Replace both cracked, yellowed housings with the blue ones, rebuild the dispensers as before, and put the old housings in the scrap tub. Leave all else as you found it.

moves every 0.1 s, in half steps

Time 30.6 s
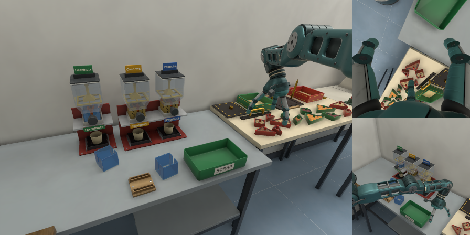C529 R604593436500600500461500592148t500416653i573542653m427542653e590515390

hold
R500496500
R500484500e500484500
R500466500e500466500
R500450500e500450500
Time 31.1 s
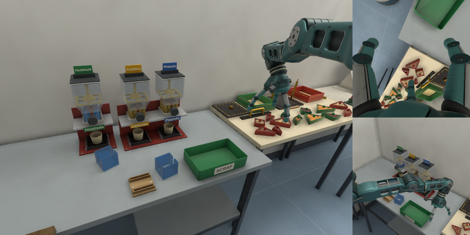C529 R604588436500600500461500592148t500416653i573542653m427542653e590512390

R498444499e500444500
R498444499e500446500
R498450499e500450500
R501454498e500454500
R501454498e500454500
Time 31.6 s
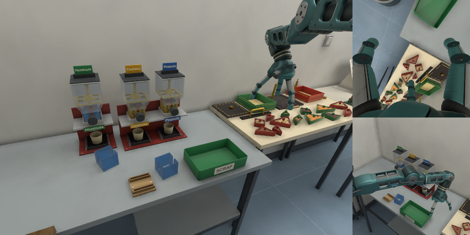C529 R604574436500600500461500592148t500416653i573542653m427542653e590498390

R501456498e500456500
R500464500e499464497
R500480500e498484499
hold
hold
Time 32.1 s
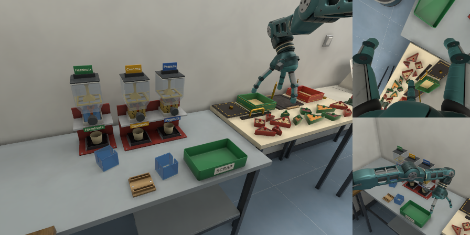C529 R604568436500600500461500592148t500416653i573542653m427542653e590491390

hold
hold
hold
R497498501
R493498505501494503500
R483498514503486506500
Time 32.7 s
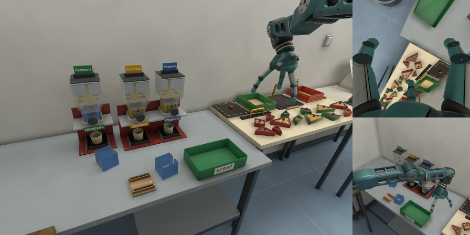C529 R603568436499600500460500592148t500416653i573542653m427542653e590492390

R471494523507478508500
R458490532509470512500
R448486538510462515500e475524496
R438484539512452516500e471540498
R427478538512444516500e466538495
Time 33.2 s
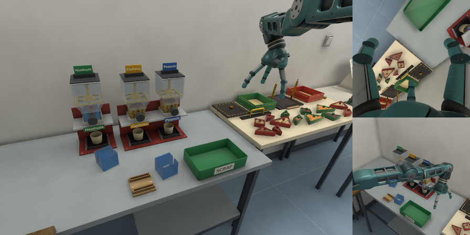C529 R592566444487599505435488575148t500416653i573542653m427542653e585496389

R420472534512438516500
R417470527513432514500
R414464519514426512500
R414462508513422509500
R419460499511420504500
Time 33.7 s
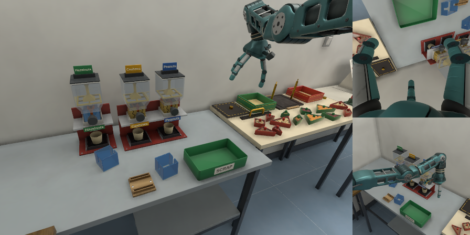C529 R570557450473596503406473522148t500416653i573542653m427542653e574505387

R426460489512420500500
R433460481512420495500
R443462476512422491500
R452464471511426488500
R462466470510432485500
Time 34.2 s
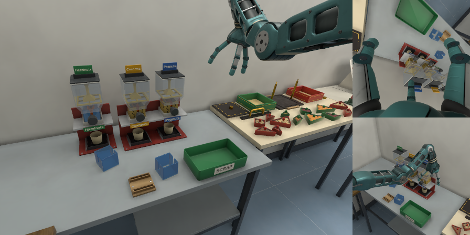C529 R554547445479598495414479454148t500416653i573542653m427542653e564515382

R471466470510438485500
R477470471509446484500
R482474474509454484500
R488478480509462484500
R492482485507470488500
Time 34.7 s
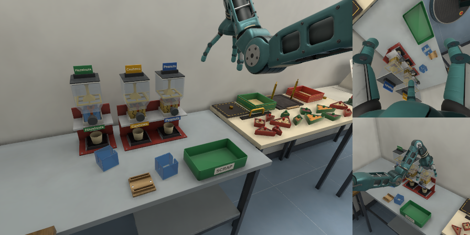C529 R548540439495600498442496418148t500416653i573542653m427542653e557522376

R496488486503480490500
R498492492503488495500
R499496497501494498500
hold
R500500500
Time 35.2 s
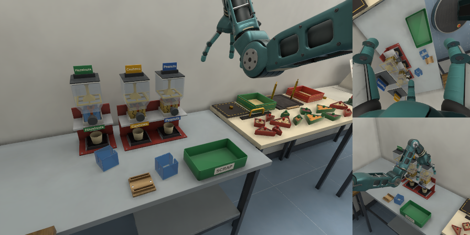C529 R548538437500600500451500413148t500416653i573542653m427542653e556524375

hold
hold
B505500504
B515500514
B529501526
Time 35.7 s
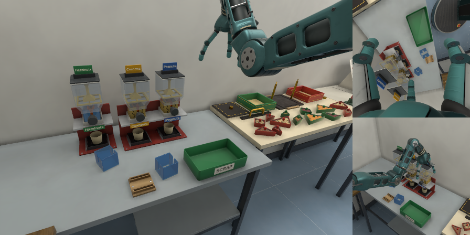C529 R544537438499600500453500412148t500416653i573542653m427542653e554524377

R493506508 B542501538
R489508510 B553502546
B560503552
B565503558
B566503558
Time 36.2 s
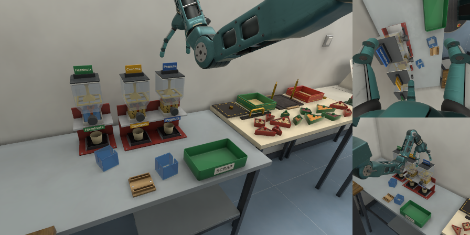C529 R503538455500600500470500405148t500416653i573542653m427542653e527524393

B566504557
B561503554
B554503547
B545502539
B534501529
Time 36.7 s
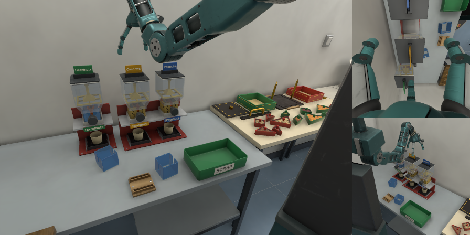C529 R461539463500600499487500401148t500416653i573542653m427542653e494524407

B521501516
R509494495
R510494497
hold
hold
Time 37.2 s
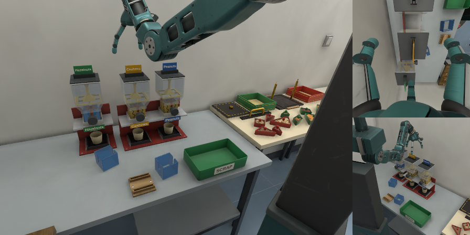C529 R458538463500600500489500401148t500416653i573542653m427542653e489524409

hold
hold
hold
hold
hold
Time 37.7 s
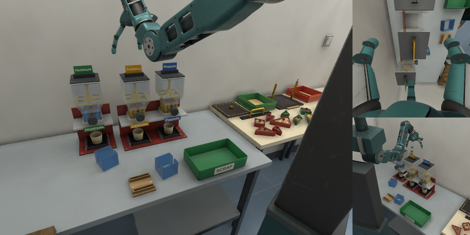C529 R457538463500600500489500401148t500416653i573542653m427542653e488524409

R495510491
R489528486
R486550486
R490566490
R495574494
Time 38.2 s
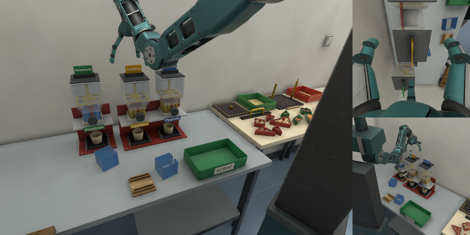C529 R455549460500600500489500401148t500416653i573542653m427542653e489529405

R497574497
R500570500
R500568500t500503500i498499500m502499500
R500564500t500505500i496498500m504498500
R500560500i496498500m504498500
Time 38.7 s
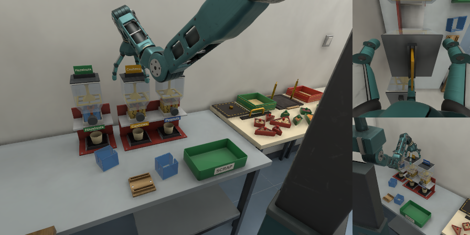C529 R455567460500600500489500401144t500420653i570540653m430540653e493537400

R500546500t500504500i496498500m504498500
R500534500t500504501i494497502m506497502
R500516500t500499500i499499500m501499500
Rt500502501i495497501m505497501
R500500500t500511502i484491502m515491502
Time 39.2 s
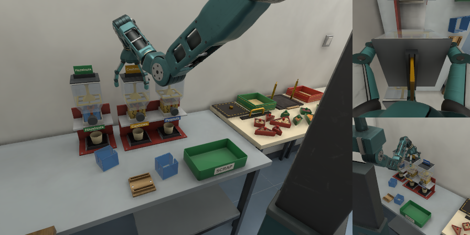C529 R455573460500600500489500401134t500423653i565537653m436537654e495540399

Rt500514503i482490503m517490503
Rt500517502i477487502m521488502
Rt500517502i475485502m518490500
R498492501m515491500
R500480500i474485502
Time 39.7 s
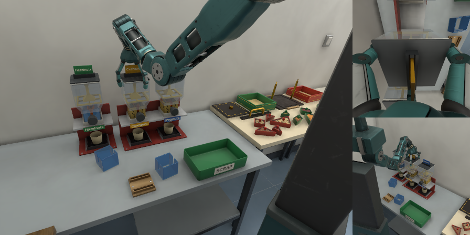C529 R455572460500600499489499401117t500429654i561535654m449530656e495540399

R501470502i475486502
R500466500
R500474500
R500486500
hold
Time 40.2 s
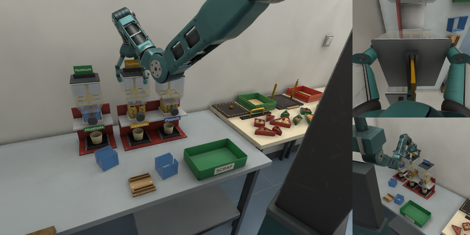C529 R455567460500600500489500401117t500429654i561535654m449529656e494538400

hold
R496488483500498500500
R490480462500494500500i476485502m514493500
R479480432500490500500i476485502m514493500
R470488409500488500500i476485502m515493500
R463500394500486500500i476485502m515493500
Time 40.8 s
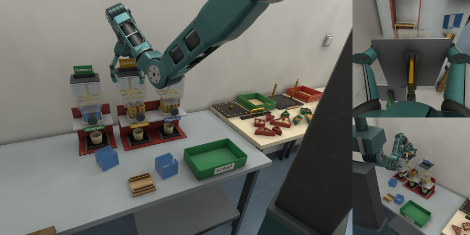C529 R451564448500600500495500400117t500429654i561535654m449529656e492541394

R461512390499486498500t501516502i476484502m515494500
R460528396499486498500t501516502i476484502m515494500
R460540402497486500500t501516502i476484502m515494500
R462552408497486500500t501516502i476484502m515494500
R463560412497488500500t501516502i476484502m515494500
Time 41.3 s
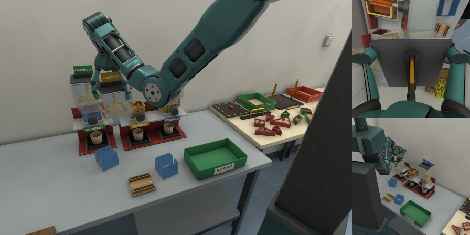C529 R440572422500600499507499400117t500429654i561535654m449529656e491549378

R461566416500488500500t501516502i476484502m515494500
R458570419500490500500t501516502i476484502m515494500
R458572419498490501500t501516502i476484502m515494500
R457572421498490501500t501516502i476484502m515494500
R459570423498490501500t501516502i476484502m515495500
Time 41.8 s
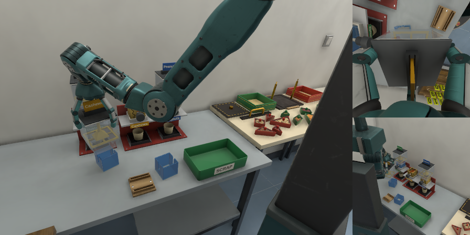C529 R430591400501600499517499401117t500429654i561535654m449529656e493553367

R459570423498488501500t501516502i476484502m515495500
R457568421498488501500t501516502i476483502m515495500
R458568419500488500500t501516502i476483502m515495500
R455566418500488500500t501516502i476483502m516495499
R457564421498488501500t501516502i476483502m516495499
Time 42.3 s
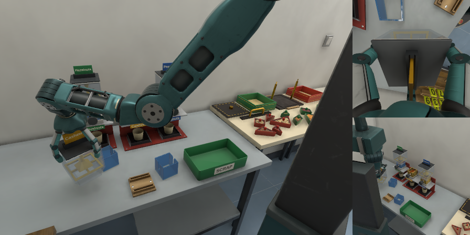C529 R419610380501600499527498404117t500429654i561535654m449529656e488551358

R466554438500490503500t501516502i476483502m516495499
R477548455500492503500t501516502i476483502m515496500
R488538476t501516502i476483502m515496500
R497532493t501512502i482487502m511497500
R501518502500500500500t500504501i494496501m504499500
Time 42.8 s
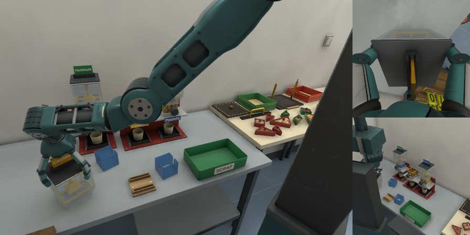C529 R413622369501600498533498406117t500429654i561535654m449530656e482546354

Rt500499500i500500501m499500500
Rt500499500i501500500m499501500
Rt500499501i501500501m499501501
R503506500t500499501i500500501m498501501
Rt500497500i501501501m497502501
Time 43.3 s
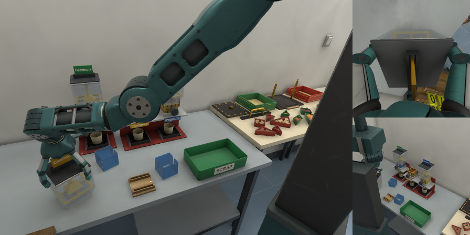C529 R413622370500600499533498406126t500425654i566538653m446531657e481545354

Rm498501500
hold
Ri499499501
hold
Ri498499501
hold
Ri498499501
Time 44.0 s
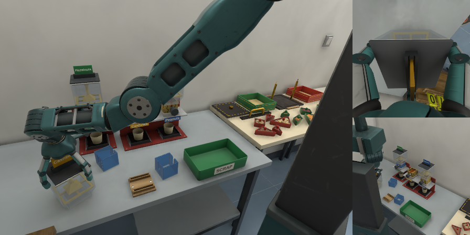C529 R413623370501600499533498406130t500422653i567539654m445532657e482545354

hold
R500498500t500497500i501501501m494503499
R500484500t500492499i504502500m487508498
R500462500t500492498i504503499m486508497
R498434501i504502499m489506497
R501412504t500499500m494504498
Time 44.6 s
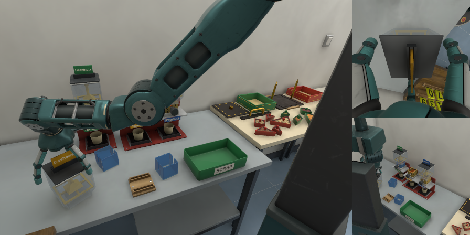C529 R413613370500600499533498406148t500414652i573542653m430540654e484547354

R506402521t500501501i501501499
R513404538500502500500t500508501i498499499m500500499
R521418565500508500500t500513500i493496499m506496499
R529438581499512498500t500512500i490494500m509495500
R535458595500514497500t500509500i490494500m509495500
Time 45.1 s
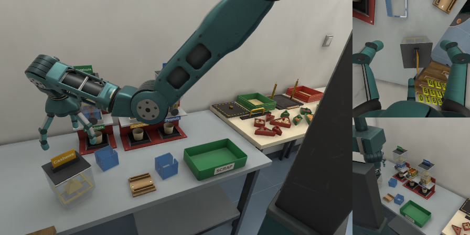C529 R418592384500600498527498404131t500427653i565537653m436537653e487549359

R539474600502514499500t500506500i490494500m509495500
R544488603502514499500t500505500i490494500m509495500
R546496602500514500500t500505500i492495500m509495500
R547502603500514500500t500506500i496498500m503498500
R547506601502514499500t500507500i498499500m503498500
